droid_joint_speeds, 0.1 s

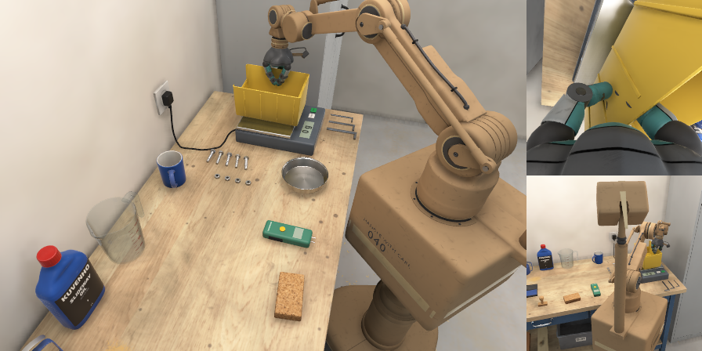R joints 86 63 111 8 97 -130, 114 -706 1070, 13 14 -98, 70 69 19, 0, tips 0 -14 116, 8 5 118, -7 4 118. Torso joints 245. Camera 730 319 1736, -34 -63 -69, -88 48 0

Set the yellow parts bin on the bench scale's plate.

[0.01, 0.02, 0.00, 0.00, 0.00, -0.01, 1.00, 0.000, 0.000, 0.000, 0.000, 0.000, 0.000, 0.000, 0.000, 0.000, 0.000]
